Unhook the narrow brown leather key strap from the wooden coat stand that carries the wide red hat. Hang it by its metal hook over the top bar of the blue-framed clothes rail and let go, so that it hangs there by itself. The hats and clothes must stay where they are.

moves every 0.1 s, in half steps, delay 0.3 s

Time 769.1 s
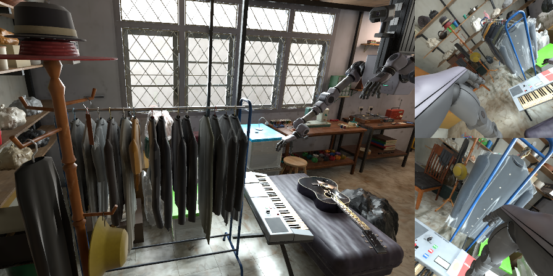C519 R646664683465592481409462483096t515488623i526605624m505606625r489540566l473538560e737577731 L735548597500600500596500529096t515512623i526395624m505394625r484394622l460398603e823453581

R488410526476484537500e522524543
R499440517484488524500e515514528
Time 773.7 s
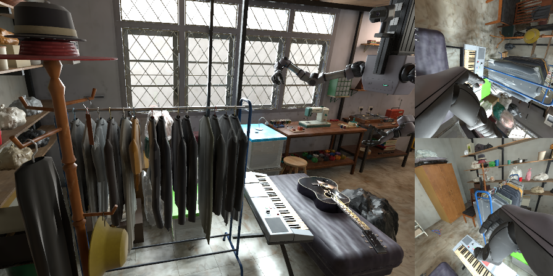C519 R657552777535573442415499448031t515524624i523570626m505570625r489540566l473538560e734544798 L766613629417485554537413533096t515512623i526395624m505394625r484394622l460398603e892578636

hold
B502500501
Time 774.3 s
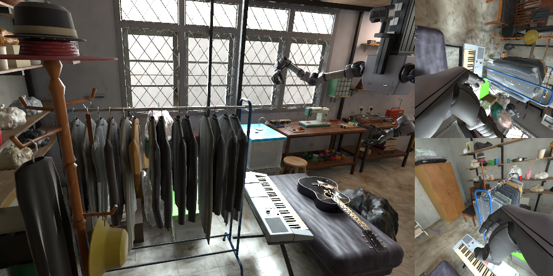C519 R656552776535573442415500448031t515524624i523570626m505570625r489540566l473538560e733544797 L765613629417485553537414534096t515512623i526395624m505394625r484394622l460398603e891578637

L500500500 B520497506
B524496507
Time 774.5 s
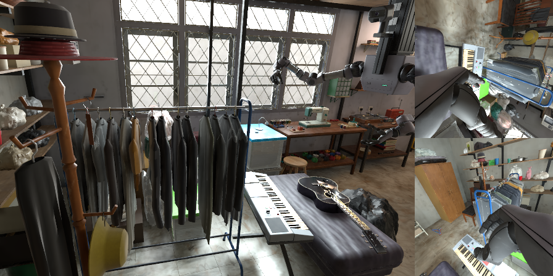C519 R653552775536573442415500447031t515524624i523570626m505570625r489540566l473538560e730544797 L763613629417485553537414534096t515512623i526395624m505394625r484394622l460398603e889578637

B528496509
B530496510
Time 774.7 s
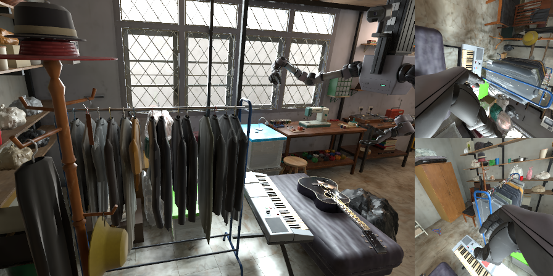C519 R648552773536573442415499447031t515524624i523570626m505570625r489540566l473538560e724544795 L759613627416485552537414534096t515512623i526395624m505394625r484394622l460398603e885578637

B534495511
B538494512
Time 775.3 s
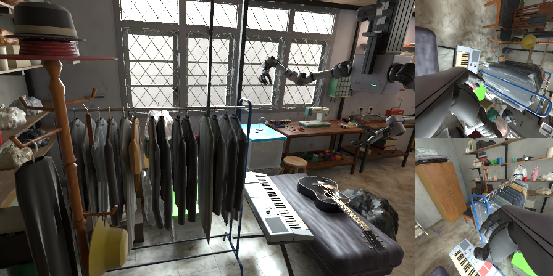C519 R619552759539573444418499442031t515524624i523570626m505570625r489540566l473538560e697544786 L738613620413485548535414536096t515512623i526395624m505394625r484394622l460398603e866578636

B553493516
B555492517
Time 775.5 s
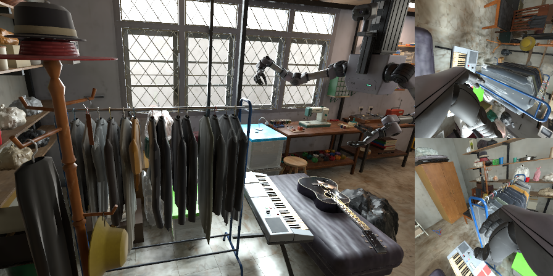C519 R611552754540573445419500441031t515524624i523570626m505570625r489540566l473538560e685544782 L732613617413485546534414537096t515512623i526395624m505394625r484394622l460398603e857578636

B557492518
B560492519
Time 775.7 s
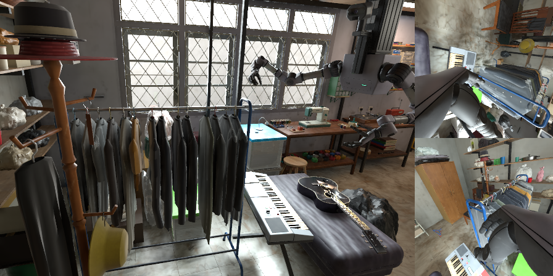C519 R598552747541573446421500439031t515524624i523570626m505570625r489540566l473538560e671544777 L723613613411485544533414538096t515512623i526395624m505394625r484394622l460398603e847578635

B563491520
B565491521
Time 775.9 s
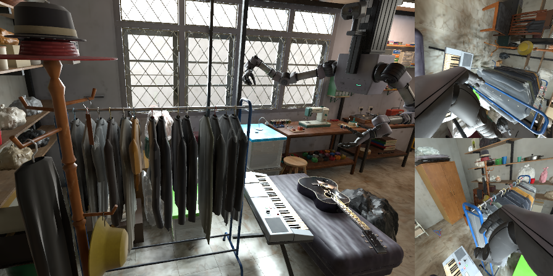C519 R584552739543573447423500437031t515524624i523570626m505570625r489540566l473538560e657544771 L713613609410485541532414539096t515512623i526395624m505394625r484394622l460398603e836578634

B567491521
B569490522
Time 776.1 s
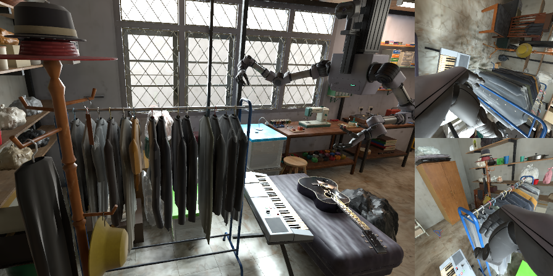C519 R566552727545573449425500434031t515524624i523570626m505570625r489540566l473538560e641544763 L699613602409485538531414540096t515512623i526395624m505394625r484394622l460398603e824578632

B570490522
B571490523
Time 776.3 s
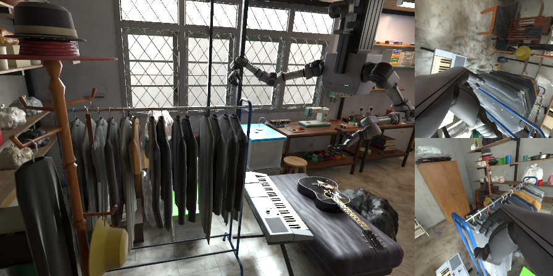C519 R554552719546573450427499432031t515524624i523570626m505570625r489540566l473538560e625544755 L690613597408485536530414541096t515512623i526395624m505394625r484394622l460398603e812578630

B573490523
B574490523
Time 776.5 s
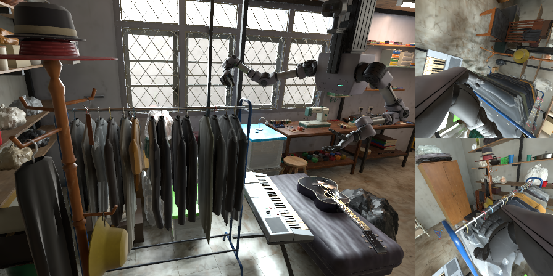C519 R538552708548573452429500429031t515524624i523570626m505570625r489540566l473538560e608544746 L678613590407485533529414541096t515512623i526395624m505394625r484394622l460398603e799578627

B574490523
B575490524
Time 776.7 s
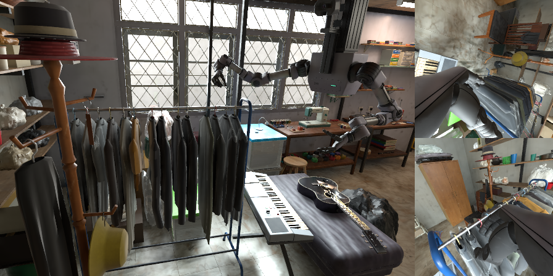C519 R522552695550573453432500427031t515524624i523570626m505570625r489540566l473538560e590544736 L667613583406485529527414542096t515512623i526395624m505394625r484394622l460398603e786578624

B575490524
B575490524
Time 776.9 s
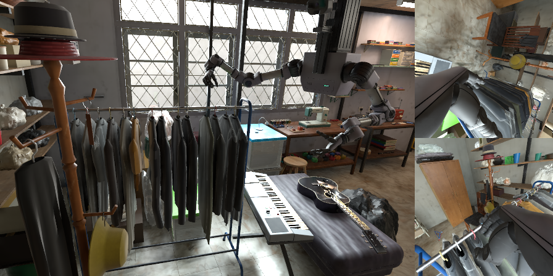C519 R506552682551573455434500425031t515524624i523570626m505570625r489540566l473538560e573544725 L655613575405485526526414543096t515512623i526395624m505394625r484394622l460398603e772578620

B574490524
B574490523
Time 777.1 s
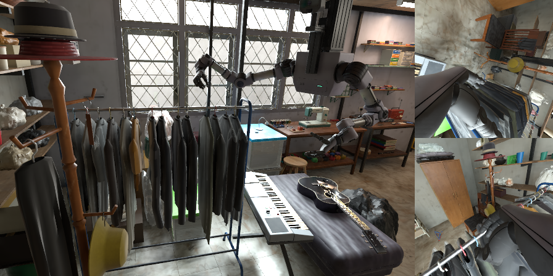C519 R486552664553573457438500422031t515524624i523570626m505570625r489540566l473538560e555544713 L639613564404485522524414545096t515512623i526395624m505394625r484394622l460398603e758578615

B574490523
B574490523
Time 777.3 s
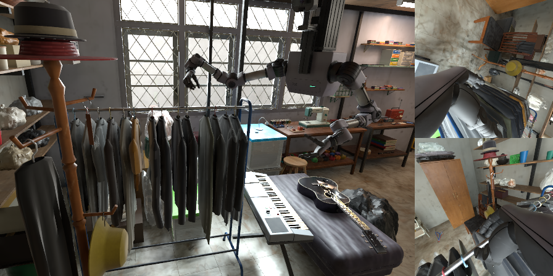C519 R471552649555573459441499419031t515524624i523570626m505570625r489540566l473538560e538544701 L628613554403485518522414545096t515512623i526395624m505394625r484394622l460398603e745578611

B573490523
B573490523
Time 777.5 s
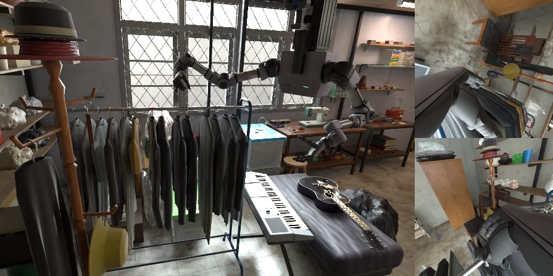C519 R460552638556573461443500418031t515524624i523570626m505570625r489540566l473538560e522544688 L620613547402485515521414546096t515512623i526395624m505394625r484394622l460398603e732578605

B571490523
B570490523
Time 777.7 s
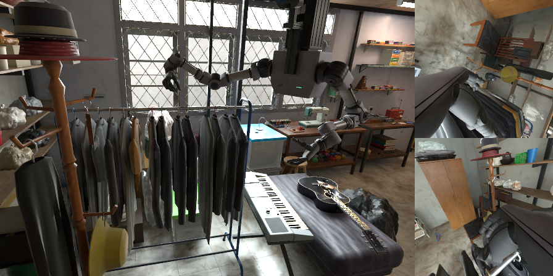C519 R443551618557573463447499415031t515524624i523570626m505570625r489540566l473538560e506544675 L606613535402485511519414547096t515512623i526395624m505394625r484394622l460398603e719578599

B568490522
B566491520
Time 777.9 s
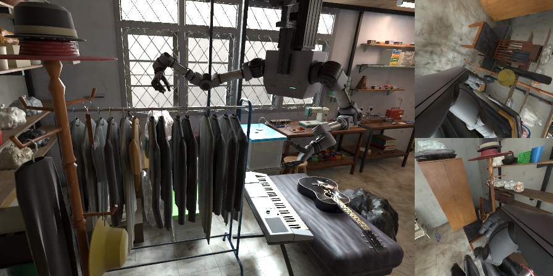C519 R430552603559573465450500414031t515524624i523570626m505570625r489540566l473538560e492544661 L596613525401485508517414547096t515512623i526395624m505394625r484394622l460398603e706578593

B565491520
B564491520
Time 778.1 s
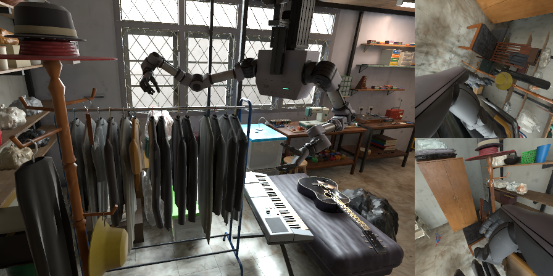C519 R422552591560573467452500412031t515524624i523570626m505570625r489540566l473538560e478544648 L589613518401485505516414548096t515512623i526395624m505394625r484394622l460398603e695578587

B560492519
B557492518
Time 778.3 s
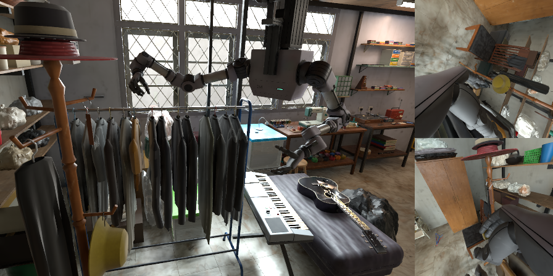C519 R408551572561573469455499411031t515524624i523570626m505570625r489540566l473538560e465544634 L578613506401485501514414549096t515512623i526395624m505394625r484394622l460398603e684578581

B556492518
B554492518
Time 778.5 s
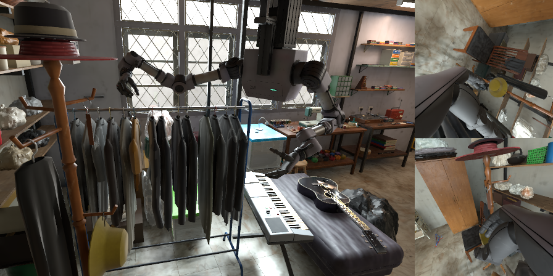C519 R399552559562573471458500409031t515524624i523570626m505570625r489540566l473538560e454544622 L571613497401485499512414549096t515512623i526395624m505394625r484394622l460398603e674578575

B552493517
B548493515
